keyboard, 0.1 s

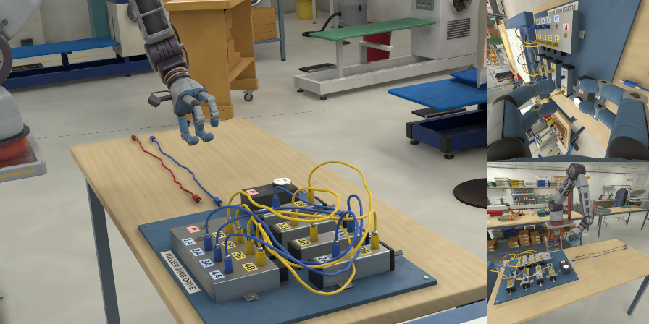R -118 481 1666, 38 65 -66, -30 76 58, 32, tips 18 -24 131, 18 24 130, -18 24 131, -18 -24 131. Base. Camera 661, -2 31 95, 100 7 0

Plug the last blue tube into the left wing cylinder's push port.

> a1 f2 w5 k3 q5 j6
